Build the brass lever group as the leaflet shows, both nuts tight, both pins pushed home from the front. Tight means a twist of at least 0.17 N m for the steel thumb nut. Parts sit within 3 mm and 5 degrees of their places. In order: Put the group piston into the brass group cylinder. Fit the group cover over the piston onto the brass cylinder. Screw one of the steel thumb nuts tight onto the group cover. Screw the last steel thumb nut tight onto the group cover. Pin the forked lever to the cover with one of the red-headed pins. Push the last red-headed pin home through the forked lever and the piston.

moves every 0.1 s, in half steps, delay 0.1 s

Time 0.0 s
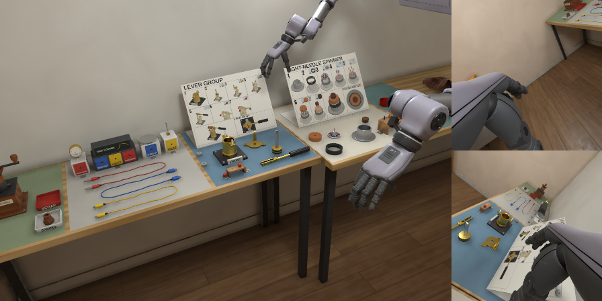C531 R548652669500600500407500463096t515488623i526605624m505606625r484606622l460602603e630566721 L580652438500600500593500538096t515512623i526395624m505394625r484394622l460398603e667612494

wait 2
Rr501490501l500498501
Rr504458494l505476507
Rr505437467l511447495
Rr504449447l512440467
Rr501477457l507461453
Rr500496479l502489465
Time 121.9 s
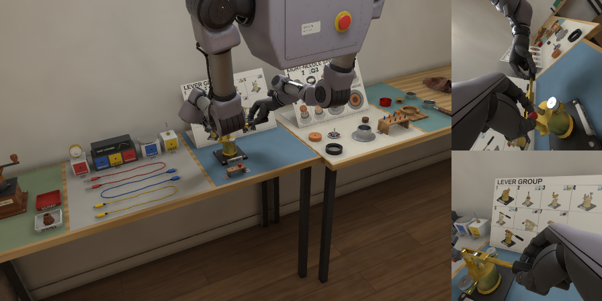C531 R514687621443579477461499592016t516529624i522560625m505561625r488543555l472540551e576625536 L480687602506592538425529441000t516464623i521443625m505455563r488457556l472459551e491624503

hold
hold
R500500500t502523492i499489496m500487494
Rt501508498i500496499m500496498 Lt502489496i499512495
Rt500499500i500501500m500501500 Lt501496499i500504499
Lt500501500i500499500
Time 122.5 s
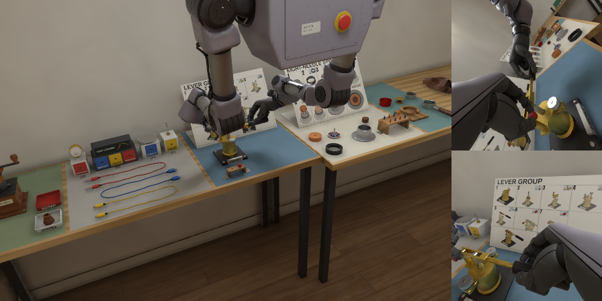C531 R514687621443579477461499592017t516528624i522560625m505561625r488543555l472540551e576625536 L480687602506592538424529441000t516464623i521443625m505455563r488457556l472459551e491624503

Ri500501500m500501500
Rt500500499i500501500m500501500 Li500499500
Rt500498500i500503500m500503500 Lt500501500i500499500
Rt500494500i501508500m500508499r500499503l500499502 L501500497t500503500i500497500
R508502503498502501500t500494500i501509500r500497506l500499504 L507498483t500504500i500496500
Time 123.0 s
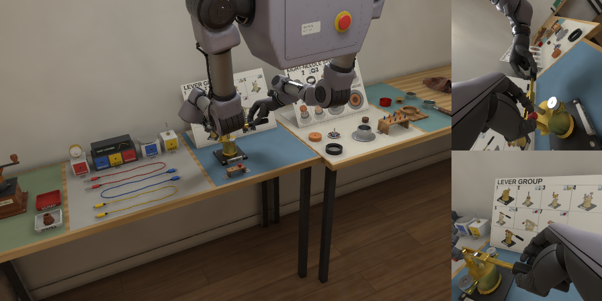C531 R514687620443579477461499592022t515527624i522562625m505564626r488543555l472540551e576625537 L480687602506592538424529441003t515466624i521441626m505455563r488457556l472459551e491624503

R515502503t500497500r500498507l500499504 L511492465t500501500i500498500m500500502r500501501l500501501
R520502503497502504500m500502500r500498506l500499505 L508484451499498498500t500504500i500496500m500501506r500501505l500501504
R518500504r500500505l500499504 L500478444495494494500t500504501i500496500m500500506r500501505
R521500505497502504500r500500503l500499503 L503492446482478478500m500500506r500501505l500501505
R517502502r500500502 L515514456465462460500i500498500m500500505r500501505l500501504
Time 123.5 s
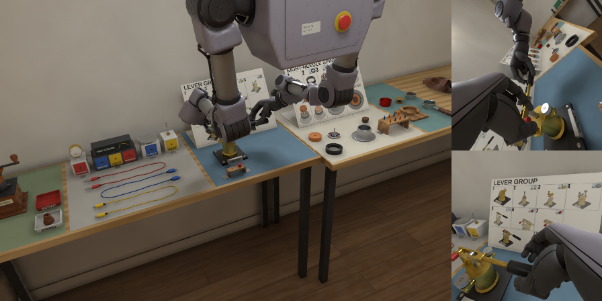C531 R518688622442578476462499592035t515522624i523571625m505571625r489540564l473538558e579625537 L481684592507593537426530439010t515471624i522436625m505456568r488458560l472460554e495626493

R510500502l500500501 L522528464458450450500t500501500i500499500m500501504r500501504l500501504
L522534464453446446500m500501503r500501503l500501503
R500500500 L522536461452444444500
L522538461451444445500m500500501r500500501
L522538461451444445500
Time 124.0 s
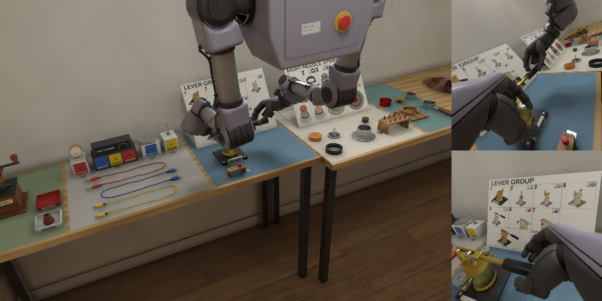C531 R520688622441577476462500593034t515522624i523571625m505571625r489540566l473538559e581625538 L488690580539591511474523406013t515474624i522434626m505457574r489460565l473462559e496626486

L521538462454446447500
L519536463459452452500
L516530471466462461500
R500500500 L509530484478476475500
L505530493490488489500
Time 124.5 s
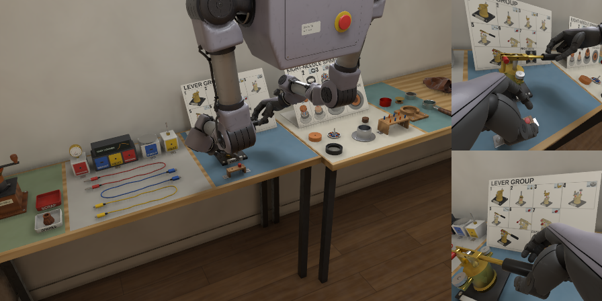C531 R520688622441577476462500593034t515522624i523571625m505571625r489540566l473538559e581625538 L494699571573568505521484403014t515474624i522434626m505457574r489460566l473462560e497626481

L502518499496496497500
hold
L500500500
hold
L501502502
L501510511
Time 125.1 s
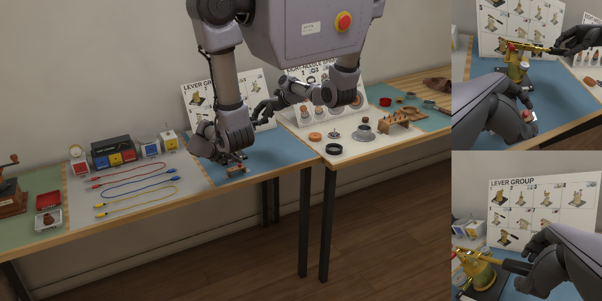C531 R520688622441577476462500593034t515522624i523571625m505571625r489540566l473538559e581625538 L495703570576564506525478406014t515474624i522434626m505457574r489460566l473462560e496627482

L501520520
L501530527
L502536526t500498500i500501500
L502534517t500495500i500505500
L501528506t500495500
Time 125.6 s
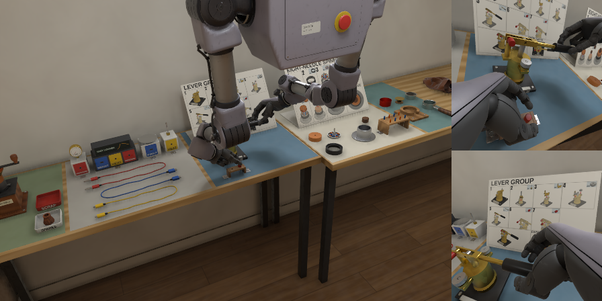C531 R520688622441577476462500593034t515522624i523571625m505571625r489540566l473538559e581625538 L496709575577564505525478406013t515473624i522434626m505457574r489460566l473462560e493626490

L498518501t500495500i500505500
Lt500496500i500505500
Lt500496500i500505500
Lt500496500i500505500
Lt500499499i500502499
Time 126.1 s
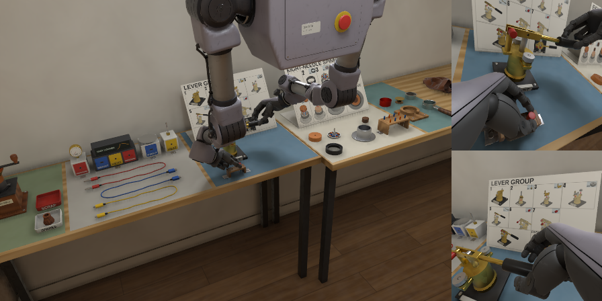C531 R520688622441577476462500593034t515522624i523571625m505571625r489540566l473538559e581625538 L496713576576564506525478406003t515467625i521441626m505457574r489460566l473462560e491626493

Lt501493497i500507497m500500499r500500499l500500499
Lt502486495i499513494m500500497r500500497l500500497
Lt502482494i499516493
Lm500500497r500500497
Lt503484495m500500497r500500497l500500498
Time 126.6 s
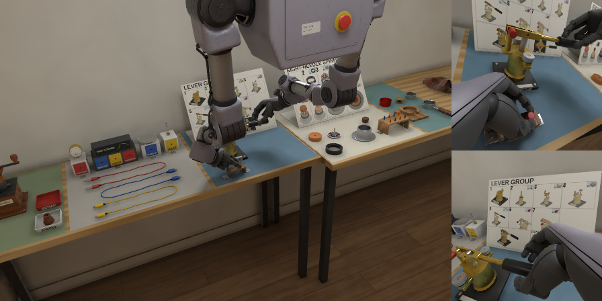C531 R520688622441577476462500593034t515522624i523571625m505571625r489540566l473538559e581625538 L496713575576564506525478406000t514465624i521443625m505457572r489460564l473462557e491626493

L500496500m500500497l500500498
R501500497 L500478500t504485495m500500497r500500497l500500498
R503502496 L498458501503500501500m500500497l500500498
R503502496 L497440504511504503500m500500497r500499497l500499498
L495432507522512504500
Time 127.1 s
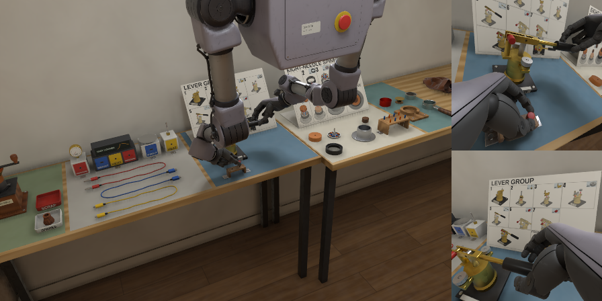C531 R520688621441577476462500593034t515522624i523571625m505571625r489540566l473538559e582626537 L496708575576565506525479406000t513465624i521443625m505457567r489460559l473462554e493626490

L489446510539522509500t505485495m500500497r500499498l500499498
L485466510549528512500
L484478513555528514500m500499498r500499499l500499498
L484482513558528515500
L484486513558522519500
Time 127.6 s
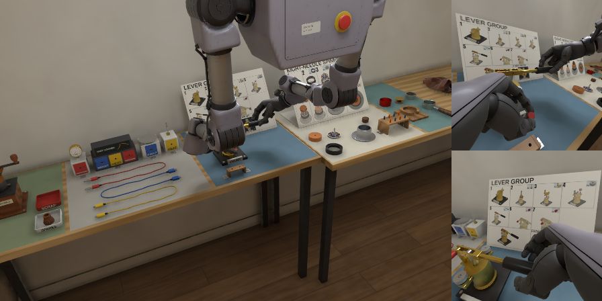C531 R521688621441577476462500593034t515522624i523571625m505571625r489540566l473538559e582626537 L493696578571568516506516401000t514465624i521443625m505456563r488458557l472461552e489627485

L483484511560516523500
L487486509561508526500
L489486508560500527500
L489488506558492528500
L489490506556488529500
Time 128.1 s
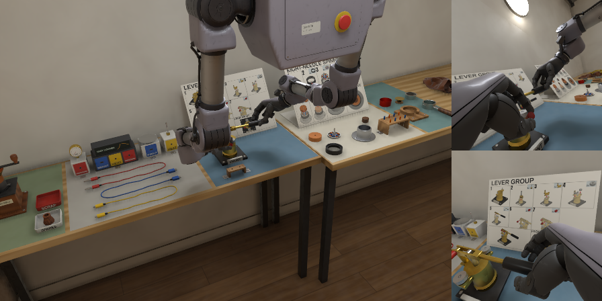C531 R521688621441577476462500593034t515522624i523571625m505571625r489540566l473538559e582626537 L488692582559567545486563424000t514465624i521443625m505456563r488458556l472460551e479626486

L490492507556488529500
L491492509556488529500
L493492508543490522500
L496494505531494515500
L496498502516496509500
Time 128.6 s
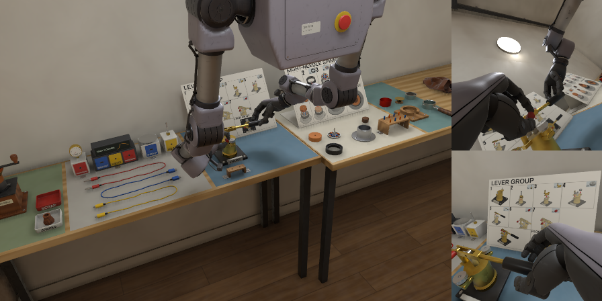C531 R521688621441577476462500593034t515522624i523571625m505571625r489540566l473538559e582626537 L485689585537549579473587459000t514465624i521443625m505456563r488458556l472460551e475625490

hold
hold
hold
L508498507495500512500
L518498513490498523500
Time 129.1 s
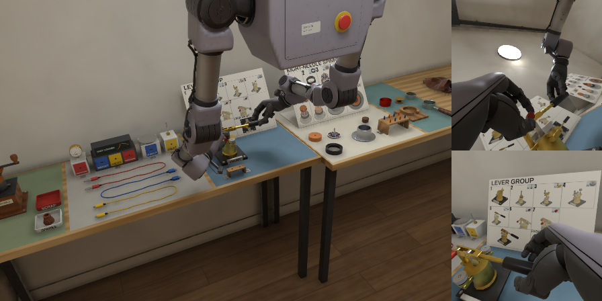C531 R521688621441577476462500593034t515522624i523571625m505571625r489540566l473538559e582626537 L485689586533545583470588464000t514465624i521443625m505456563r488458556l472460551e474625493

L529498516486496537500
L532496522482494548500
L532494526481494553500
L527494526480492549500
L517496527486494534500
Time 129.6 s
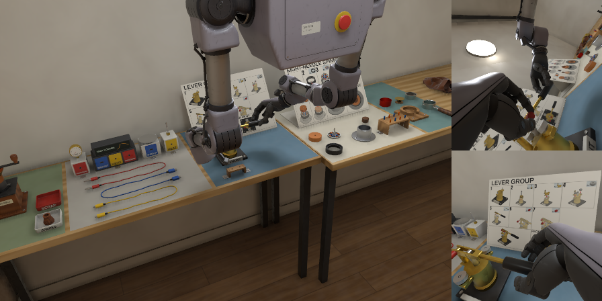C531 R521688621441577476462500593034t515522624i523571625m505571625r489540566l473538559e582626537 L491689590512564576444567452000t514465624i521443625m505456563r488458556l472460551e490627481

L505498527494496519500t506484495m500499500r500499499
L499500519497498508500
hold
hold
hold
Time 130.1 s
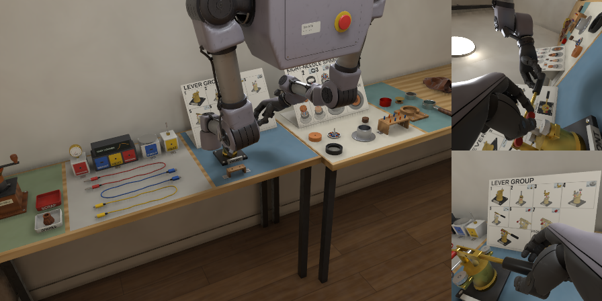C531 R521688621441577476462500593034t515522624i523571625m505571625r489540566l473538559e582626537 L492688596498570572435554446001t516465624i521443625m505455563r488457556l472460551e500626484

L497500506500504500500
L495498512500508500500
L494498514
L497500511t503484494
L496500509
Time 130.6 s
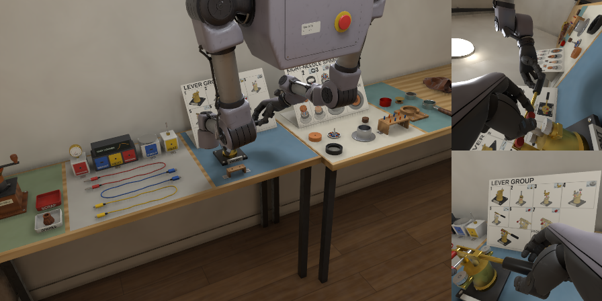C531 R520688621441577476462500593034t515522624i523571625m505571625r489540566l473538559e582626537 L491688598501570572433554449001t516465624i521443625m505455563r488457556l472460551e498626486

L496500509
L497500506
hold
L500500500
hold
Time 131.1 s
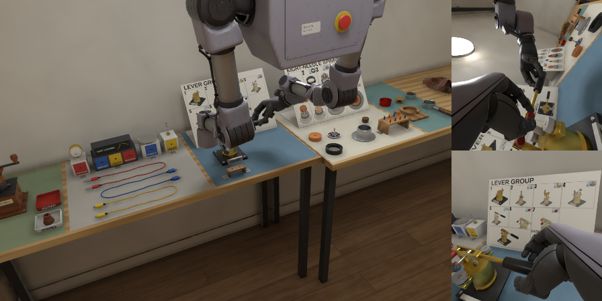C531 R521688621441577476462500593034t515522624i523571625m505571625r489540566l473538559e582626537 L491688599501570572433554449001t515465624i521443625m505455563r488457556l472460551e497626488

hold
L498500505
L497500511
L494498514
L492500515
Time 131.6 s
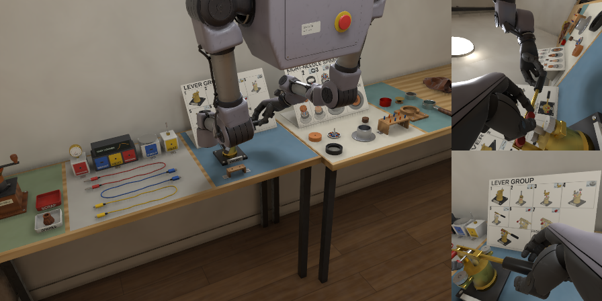C531 R521688621441577476462500593034t515522624i523571625m505571625r489540566l473538559e582626537 L490688601501570572433554449001t515465624i521443625m505455563r488457556l472460551e496626489

L493500517
L495500516
L496500509
hold
L500500500
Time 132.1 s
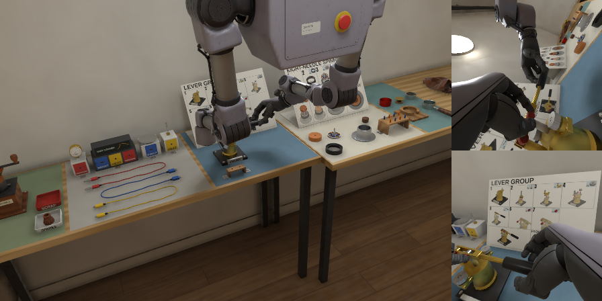C531 R521688621441577476462500593034t515522624i523571625m505571625r489540566l473538559e582626537 L489688604501570572433554448001t515465624i521443625m505455563r488457556l472460551e494626493

hold
Lt503488496i499512495
Lt501496499i500504499
L503500501t500501500i500499500
hold
L504500503i500499500
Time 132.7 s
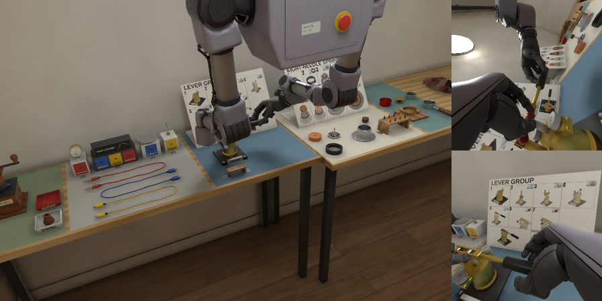C531 R521688621441577476462500593034t515522624i523571625m505571625r489540566l473538559e582626537 L489688604501570572433554448003t515466624i521442625m505455563r488457556l472460551e494626493

Lt501500500i500499500
L502500499t500502500i500497500
L506498486t500503500i500497500
L509494470t500503499
L507492458t500502500i500498500m500501502r500501502l500501501
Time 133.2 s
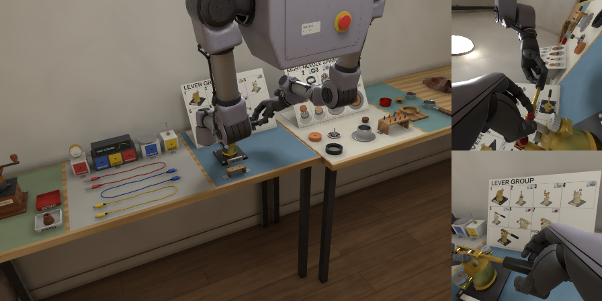C531 R521688621441577476462500593034t515522624i523571625m505571625r489540566l473538559e582626537 L490688603501570572433554449007t515469624i522439625m505455563r488457556l472460551e495626492

L501488450i500498500m500501505r500501505l500501504
L493484443m500500506r500501505l501502505
L489484440m500500506r500501505l500502505
L490486451i500499500m500500505r500501505l500501505
L492490468m500501505r500501504
